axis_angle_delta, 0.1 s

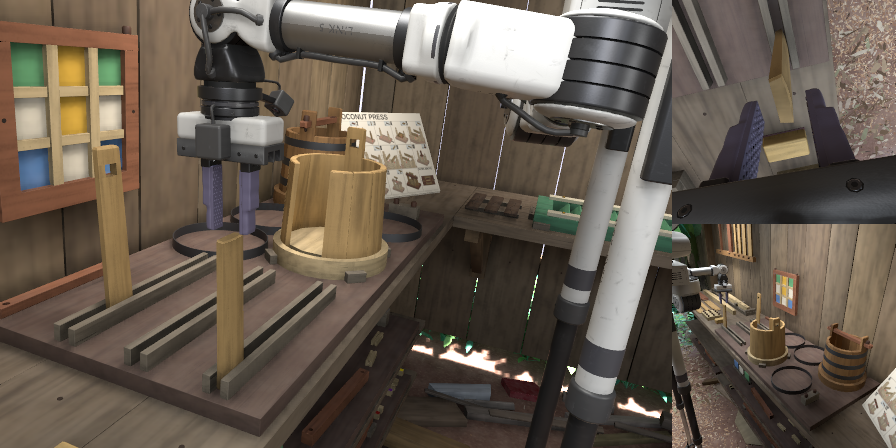R 570 342 239, -5 1 -100, -100 6 5, 33. Base. Camera 277 889 430, 28 -92 -29, -94 -32 10

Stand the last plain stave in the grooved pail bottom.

position: 0.0 0.1 -2.0; rotation: -0.80 -0.60 0.03 0.2
base: 0.0 0.0 0.0
